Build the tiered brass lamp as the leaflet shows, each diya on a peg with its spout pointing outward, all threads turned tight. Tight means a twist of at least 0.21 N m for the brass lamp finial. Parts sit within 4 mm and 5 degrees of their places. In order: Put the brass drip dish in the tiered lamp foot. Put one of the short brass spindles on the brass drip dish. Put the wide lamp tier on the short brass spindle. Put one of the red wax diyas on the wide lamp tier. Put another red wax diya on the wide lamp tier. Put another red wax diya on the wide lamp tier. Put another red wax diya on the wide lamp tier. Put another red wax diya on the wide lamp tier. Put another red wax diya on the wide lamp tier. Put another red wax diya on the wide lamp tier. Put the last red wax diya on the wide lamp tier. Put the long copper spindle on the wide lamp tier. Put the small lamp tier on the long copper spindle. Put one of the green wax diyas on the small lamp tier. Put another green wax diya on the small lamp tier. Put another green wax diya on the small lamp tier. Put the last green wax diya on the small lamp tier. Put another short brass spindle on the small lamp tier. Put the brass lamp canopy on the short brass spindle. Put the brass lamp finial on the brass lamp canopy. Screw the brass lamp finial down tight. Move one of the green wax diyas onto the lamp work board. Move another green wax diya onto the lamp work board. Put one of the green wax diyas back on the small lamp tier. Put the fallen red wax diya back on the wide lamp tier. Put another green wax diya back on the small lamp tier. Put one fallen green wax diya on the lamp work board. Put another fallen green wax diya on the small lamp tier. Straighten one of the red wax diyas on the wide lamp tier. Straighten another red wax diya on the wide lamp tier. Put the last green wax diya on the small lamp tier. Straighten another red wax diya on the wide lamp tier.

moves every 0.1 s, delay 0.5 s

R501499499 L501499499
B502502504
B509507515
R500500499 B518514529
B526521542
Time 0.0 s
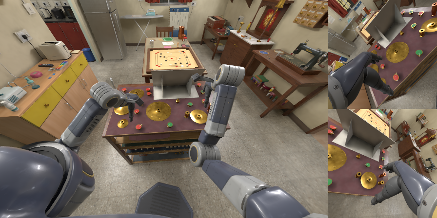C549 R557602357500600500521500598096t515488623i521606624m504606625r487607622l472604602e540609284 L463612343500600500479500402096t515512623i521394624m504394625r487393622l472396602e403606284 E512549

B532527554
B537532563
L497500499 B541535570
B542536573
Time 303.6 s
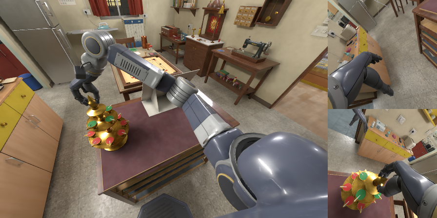C545 R426574336500600500400500507024t514527624i525566626m506566625r490540561l479540555e519561333 L333615261500600500549500413096t515512623i521394624m504394625r487393622l472396602e392601189 E475545

R501499498500529500500t502510498i498494498m500495498
R501499498500506500500t501503499i499498499m500498499r500500501l500499501
R502499498499483499500t500499500i500501500m500501500r500499501l500499501
R502500499499464499500t500498500i501502500m500502500e523508512
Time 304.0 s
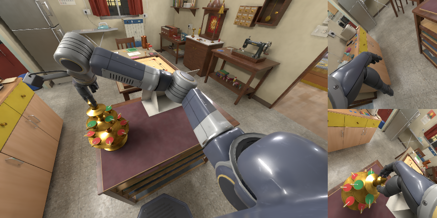C545 R426575336500600500435500576024t514527624i525565626m506566625r490540559l479540553e516555331 L333615261500600500549500413096t515512623i521394624m504394625r487393622l472396602e391601189 E475545

R502500499500453500500t500497500i501503500m500503500
R502499499500448500500t500496500i500504500m500504500
R502499500500447500500t500496500i499506500m500505500r500500502l500500502
R502500501500447500500t500498500i499504500m500503500r500501505
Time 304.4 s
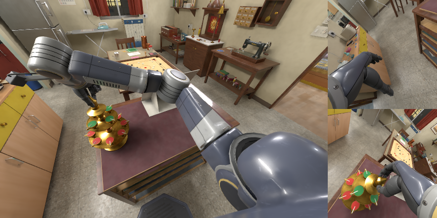C545 R426575336500600500452500588026t514526624i524567626m506567625r490540558l478540553e511552329 L333615261500600500549500413096t515512623i521394624m504394625r487393622l472396602e392601190 E475545

R502500501500448500500i499501500l501499505e492507498
R501499500500448500500t501500500r500500504
R501499500500449501500t501505500i500495500m500496500r499500504l501499504
R501499499500457501500t501510500i500494500m500490500
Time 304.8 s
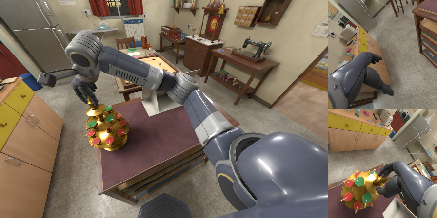C545 R426575335500600500405500532034t514522624i525571626m506571625r491540559l478540553e520559333 L333615261500600500549500413096t515512623i521394624m504394625r487393622l472396602e391601189 E475545

R502499499501469501500i500494500m500495500
R502499499501484500500t500499500i500494500m500494500
R502500499501497500500t499502499i500498499m500498499
R502500499500511500500t500508498i499496499m500495498r500500498l500501499
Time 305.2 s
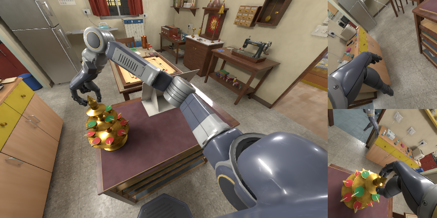C545 R426574336500600500410500457035t515522624i524572626m506572625r490540564l479539558e512559330 L333615261500600500549500413096t515512623i521394624m504394625r487393622l472396602e391601189 E475545

R503500500500523500500t501516496i499495498m500495497r500500497l501500497e522512512
R503500500500537500500t501516496
R502499499500547500500i499493498m500493497r500500497l501500497
R502499499500552501500t502514497r500500497l501500497e524503510
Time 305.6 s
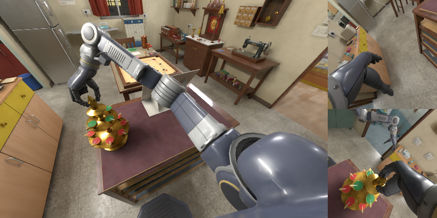C545 R426574336500600500426500433027t516525625i524566626m506566626r490540566l479539559e506555326 L333615261500600500549500413096t515512623i521394624m504394625r487393622l472396602e392601189 E475545

R501499498500553501500
R501499498499553500500r500500497l500500498e505485501
R501500498499552500500
R501500498500552500500t503514496r500501497l500501498
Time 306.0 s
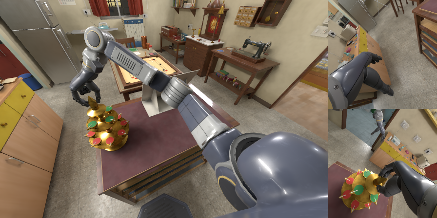C545 R426575336500600500405500469024t514527624i524566625m506566625r490540563l479539557e514560331 L333615261500600500549500413096t515512623i521394624m504394625r487393622l472396602e392601189 E475545

R501499498500551500500e471480486
R501499499500543501500
R501499499500531501500r500501498l500501499
R501499499499516500500
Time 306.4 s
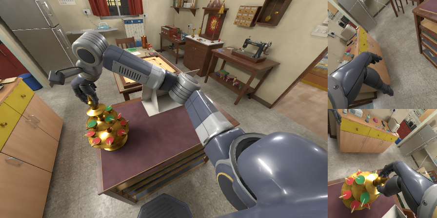C545 R426575336500600500411500546024t514527624i524566625m506566625r490540560l479539554e521558333 L333615261500600500549500413096t515512623i521394624m504394625r487393622l472396602e391601189 E475545

hold
R501499499500501500500
Rt504514497m500492498r500502499l500501499
hold
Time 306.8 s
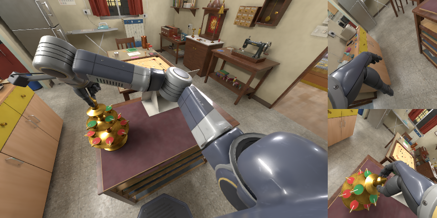C545 R426575336499600501459499591024t514527624i524566625m506566625r490541558l479540552e511550329 L333615261500600500549500413096t515512623i521394624m504394625r487393622l472396602e392601190 E475545

R501499499499498500500t503511498i499495499m500494499r500501500
R501499498499489500500t501504499i500498500m500498499r500499500l500500501
R501500498500477500500t499499500i500501500m500501500l500499501e518504510
R502500498500463500500t499498500i500502500m500502500r500499500
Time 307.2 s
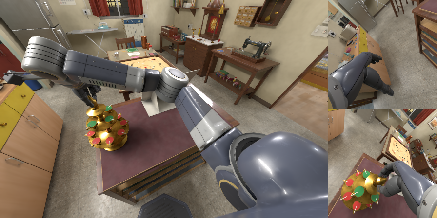C545 R426575336499600501468499595024t514527624i524566625m506566625r490541557l478541551e508549327 L333615261500600500549500413096t515512623i521394624m504394625r487393622l472396602e391601189 E475545

R502500499500453500500t499497500i500503500m500504500
R502500499500449500500t500496500i500504500m500504500
R502499500500448500500m500503499e514518506 Le499500500
R502499501500447500500r500499504l501500502
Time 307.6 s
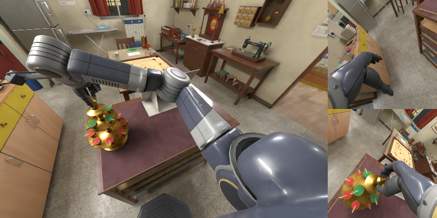C545 R426575336500600500452500588026t515526624i524567626m506567626r490542556l478541551e511551329 L333615261500600500549500413096t515512623i521394624m504394625r487393622l472396602e392601189 E475545

R502499501500447501500l501498503
R502500500501447501500t501499500l501499505
R502500500501449500500t501505500i499495500m500496500r500499507l501499506
R502499499501458500500i499494500m500490500l500500505
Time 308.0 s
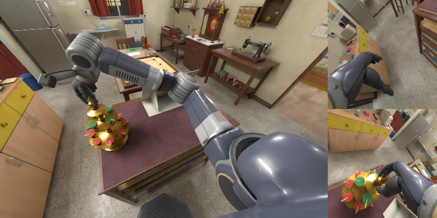C545 R426575335500600500405501533034t514522624i524571626m506571626r490542556l478541552e520558333 L333615261500600500549500413096t515512623i521394624m504394625r487393622l472396602e392601189 E475545

R501499499500470501500t500505500i500494500m500494501
R502500500500484501500t500499500i500494500m500496500
R503500500501496500500t500505499i500498499m500500499
R503500500501510500500t500511497i499497498m500498498r500501498l500500498e510501507
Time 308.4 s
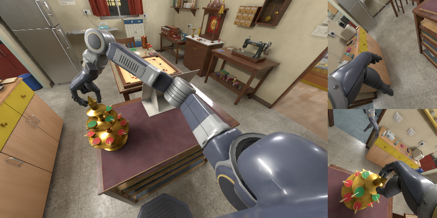C545 R426575336500600500410500457034t515522624i524571626m506572625r491540561l479539556e512560330 L333615261500600500549500413096t515512623i521394624m504394625r487393622l472396602e391601189 E475545

R503500500500523500500t500512497i499497498m500497498r500500497l501500497
R503500500500537500500i499496499
R502499499500548500500i499495499m500495498r500500497l501501497
R502499499500552500500t502509498i499494499r500500497
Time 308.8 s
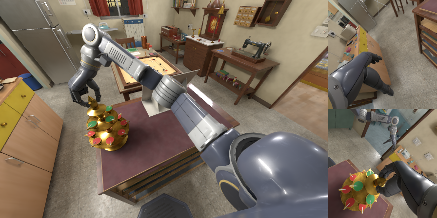C545 R426575336499600499426499433027t515524625i524565626m506566626r491540566l478539559e506556327 L333615261500600500549500413096t515512623i521394624m504394625r487393622l472396602e392601189 E475545

R501499499500552500500t502510498i499493498m500493498l500500498e516490505
R501499498499553500500t503512497i499492498r499500497l500500498
R502499498499553501500m500493498l500500498
R501499498500553501500r500501497l500501498
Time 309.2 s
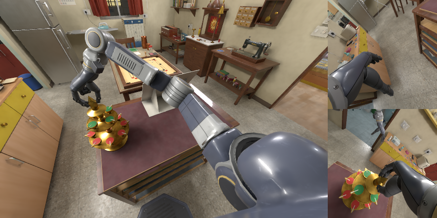C545 R426575336500600500402500479025t514527624i524567625m506567625r491540563l479539556e517561332 L333616261500600500549500413096t515512623i521394624m504394625r487393622l472396602e392601189 E475545

R501499498500551500500l500501498e471480486
R501499498500542500500r500501498
R501499498500529500500t502509498i499494499m500495498
R502499499499506500500t501503500i500498500m500498500r500500501
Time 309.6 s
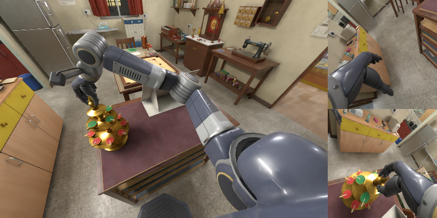C545 R426575336500600500411500545024t514527624i524566625m506567625r490540560l479540554e521557333 L333615261500600500549500413096t515512623i521394624m504394625r487393622l472396602e392601189 E475545

R502499499499483500500t500499500i500501500m500501500l500500501
R502500499499464499500t500498500i500502500m500502500e523509512
R502500499500452499500t499497500i500503500m500504500
R502499499500448500500i500503500
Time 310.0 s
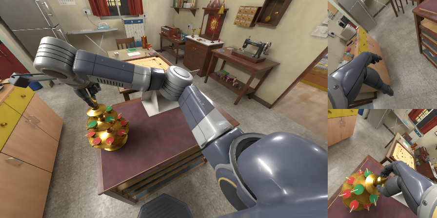C545 R426575336499600501459499591024t515527624i524566625m506567625r490541557l478541552e512549329 L333615261500600500549500413096t515512623i521394624m504394625r487393622l472396602e392601189 E475545

R502499499500448501500t500498500e514520506 Le499500501
R502499500500448501500i500502500m500501500r500499501l500499501
R502499501500447500500t500499500m500501500r500499504l501498503
R501500500500447500500t500499500i499501500l500499502
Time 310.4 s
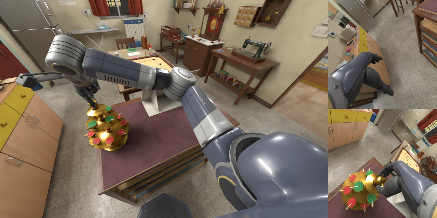C545 R426575336501600500432500573029t515525624i524568626m506569625r491541558l478541553e515551331 L333615261500600500549500413096t515512623i521394624m504394625r487393622l472396602e392601189 E475545

R501500500500449500500t500504500i499495500m500496500r499500506l501499506
R501499499501458501500i499494500m500495500
R501499499501469501500i500494500
R502500500501484500500t500499500i500494500m500495500l500500501
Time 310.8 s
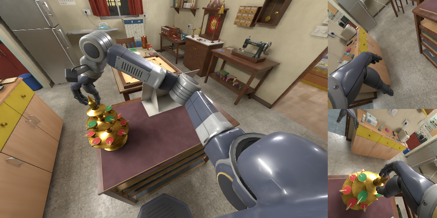C545 R426575336500600500400500504033t515523624i524571626m506571625r491540559l478540553e521559333 L333615261500600500549500413096t515512623i521394624m504394625r487393622l472396602e391601189 E475545

R503500500500497500500i500499500m500495500
R503500500500511500500t500506499i500497499m500498499e511503507
R503500501500523500500t500512497i499495498m500497498r500501498l500500498
R503500500500537500500t501517496i499493498m500495497r500500497l501500497
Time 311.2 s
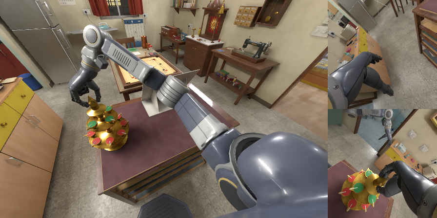C545 R426575336500600500423500436028t515524624i524567626m506568625r490540566l479539559e507556327 L333615261500600500549500413096t515512623i521394624m504394625r487393622l472396602e392601189 E475545

R503499500500547500500t502514497
R502499499500552500500t503511498r500500497l501501497e527498510
R502499498500553500500t503512497i498492497m500492497r500500497
R502500498500553500500l500500498
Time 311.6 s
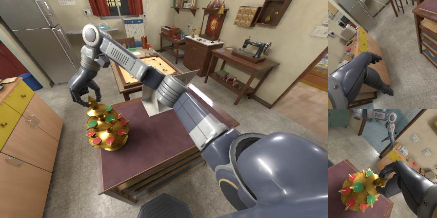C545 R426575336500600500419500442027t515524624i524565626m506566626r490540566l479539559e508556328 L333615261500600500549500413096t515512623i521394624m504394625r487393622l472396602e392601189 E475545

R502500498500552500500r500501497l500500498
R501499498500553500500l500500498e479477490
R501499498500551500500
R502499498501542500500r500501497l500501498
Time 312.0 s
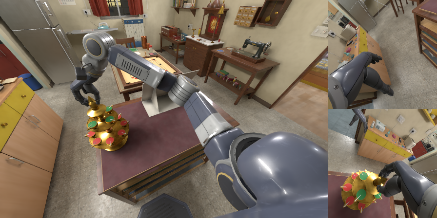C545 R426576336500600500400500508025t514527624i524566626m506567625r490540562l479540556e520561333 L333616261500600500549500413096t515512623i521394624m504394625r487393622l472396602e392602189 E475545

R502499498500531500500
R502499498500517500500
hold
Rt503510498i499493499m500494498r500501499l500501499
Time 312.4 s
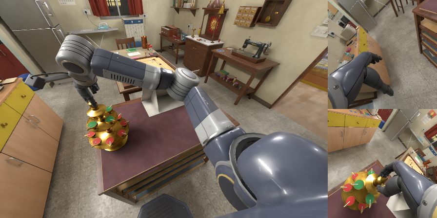C545 R426575335499600500442500581024t514527624i524566625m506567625r490541559l479540553e515550330 L333615261500600500549500413096t515512623i521394624m504394625r487393622l472396602e392601189 E475545

Rt503508498
R502499498500498499500t502507499i499495499m500496499
R502499499500489499500t500502499i500498499m500498499e508499504
R502499499500478500500t499499500i500500499m500501500r500499501l500499501
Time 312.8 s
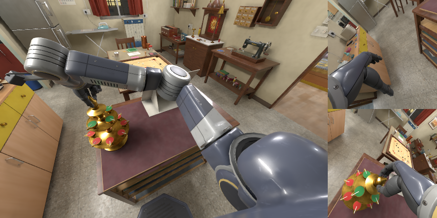C545 R426575335499600500468499595024t515527624i524566625m506567625r490541557l478541552e509548327 L333615261500600500549500413096t515512623i521394624m504394625r487393622l472396602e392601189 E475545

R502500499500464500500t499498500i500502500m500502500
R502500499499452500500t499497500i500503500m500503500e528519514
R502499500500448500500m500503500
R502498500500448501500t500498500i500502500
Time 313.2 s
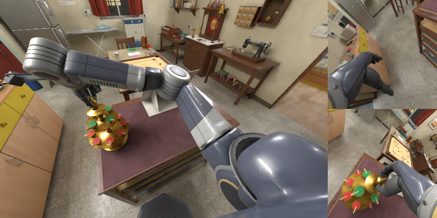C545 R426575335500600500465500594025t515527624i524567626m506567625r490542556l478542551e509548327 L333615261500600500549500413096t515512623i521394624m504394625r487393622l472396602e392601189 E475545

R501499501500448500500
R501500501500447500500t500499500i500501500r500500503l501499504e490510497 Le499500502
R501500500500447501500t500499500i500501500r500499504l501499503
R502499500501449501500t500504500i500496500m500496500r500499509l501499507
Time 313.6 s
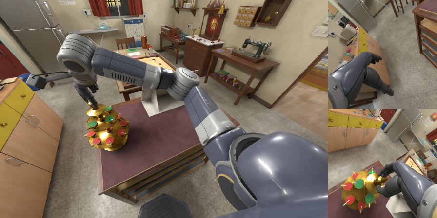C545 R426575335501600500414500550032t515524624i524570625m506571625r490541557l478541552e520554333 L333615261500600500549500413096t515512623i521394624m504394625r487393622l472396602e391601189 E475545

R502499499501457501500i500495500m500495500
R501499499501469500500i500495500m500495500
R502500500501484500500t500499500i500495500m500495500
R502500500500497500500i500499500m500495500
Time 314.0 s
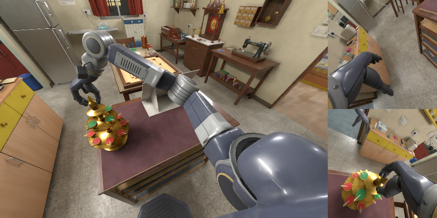C545 R426575336501600500401501484034t515523624i524571625m506572625r490541558l478540553e520559333 L333615261500600500549500413096t515512623i521394624m504394625r487393622l472396602e391601189 E475545

R502499500500511500500t500505499i499498499m500498499r500500499
R503500500500523500500t501512497i499496498m500497498r500500497l500500498e522510512
R503500500500537500500t502517496i499494498m500496497
R503499499500547500500t503515497m500494498r500500497l501500497
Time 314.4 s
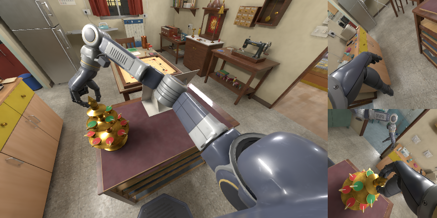C545 R426575336500600500426500433027t515524624i524567626m506567625r490540566l479539559e506555327 L333615261500600500549500413096t515512623i521394624m504394625r487393622l472396602e392601189 E475545

R502499498500552500500t503513498i499493499r500500497e528498510
R502499498500553501500r500500497l501501498
R501500498500552501500m500493497r500500497l500500498
R501500498500552500500t503512497r500500497l500500498
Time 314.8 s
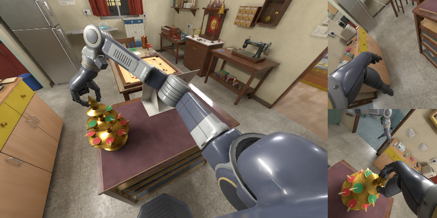C545 R426575336500600500408500461025t514526624i524566625m506566625r490540564l478539558e515558331 L333615261500600500549500413096t515512623i521394624m504394625r487393622l472396602e392601189 E475545

R500500498500553500500e480476490
R500500498500552500500r500501497l500501498
R501499498500542500500
R501499498500529500500t503510498i499495499m500495499l500500499
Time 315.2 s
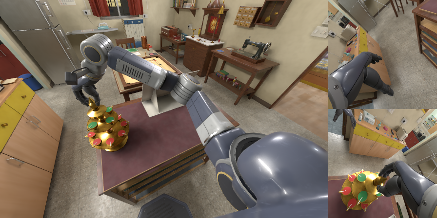C545 R426577336500600500404500527025t514527624i524567626m506567625r490540561l479540555e522559334 L333617261500600500549500413096t515512623i521394624m504394625r487393622l472396602e392602189 E475545

R501499498500506499500t501503499i500498499m500498499r500499501l500499500
R501499498500483499500t500499500i500501500m500501500l500499501e509502505
R501500499500464500500t500498500i500502500m500502500
R502500499500453500500t500497500i500503500m500503500e528516514
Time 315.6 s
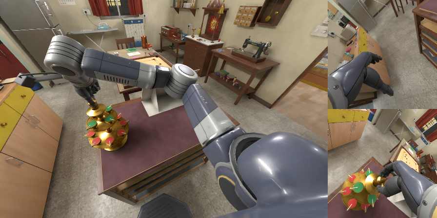C545 R426575336499600500449500586025t514526624i524566626m506566625r490540558l479540553e515548330 L333615261500600500549500413096t515512623i521394624m504394625r487393622l472396602e391601190 E475545

R503499500500448500500t500496500i500504500m500504500
R502499500500448500500
R502499501500449500500i500503500m500501500r500500501l501500501
R501500501500449500500r500500503l500500503
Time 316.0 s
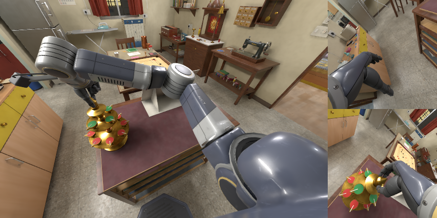C545 R426575335500600500446500584027t514525624i524568626m506568625r491540558l478540553e513547329 L333615261500600500549500413096t515512623i521394624m504394625r487393622l472396602e392601190 E475545

R501500500501448500500t501500500m500501500r500500504e480504493 Le499500501
R501500499501449501500t501504500i500496500m500497500r499501506l500500505
R502498499500457501500t501505500i500494500m500495500
R502499499500468500500m500495500
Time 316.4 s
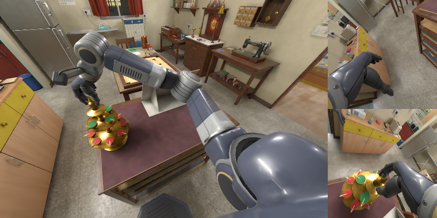C545 R426575335500600500403500524035t514522624i524571626m506572625r491540559l478540553e522556334 L333615261500600500549500413096t515512623i521394624m504394625r487393622l472396602e391601189 E475545

R502499500501482500500t500504500i499494500m500495500r500500501
R502500500501495500500t500499500i499495500m500495500
R502500500501510500500t500502500i499498500m500499500
R503500500500522500500t500508498i499496498m500498498r500500499l501500499e522509512
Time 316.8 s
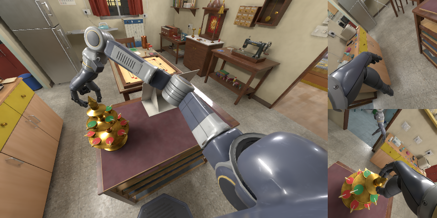C545 R426575336500600500413500451033t515523624i524571626m506571625r490540564l478539558e514558331 L333615261500600500549500413096t515512623i521394624m504394625r487393622l472396602e392601189 E475545

R503500501500536500500t501515497i499495498m500496498r500500497l501500497
R503500500500547500500t502515496i499493497m500494497
R502499499500551501500i499492498m500493498r500500497
R501499499500550501500i499491498r500500497l501500498e517490505
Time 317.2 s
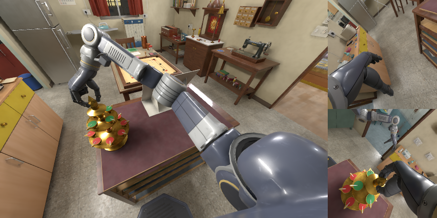C545 R426575336500600500424500435027t515524625i524566626m506566626r490540566l478539559e506555327 L333615261500600500549500413096t515512623i521394624m504394625r487393622l472396602e392601190 E475545

R501499498500551500500l501500498
R501499498500552500500r500500497l500500498
R501500498500553501500r500501497l500500498e483477492
R501500498500552501500
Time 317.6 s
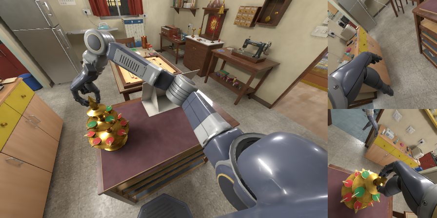C545 R426575336501600500401501486024t515527624i524567625m506567625r490540563l479539557e518559332 L333615261500600500549500413096t515512623i521394624m504394625r487393622l472396602e392601189 E475545

R501499498500544500500t503513497r500501497l500501498
R501499498499533500500e475489486
R501499498499519500500
R502499498500508500500r500501499l500501499
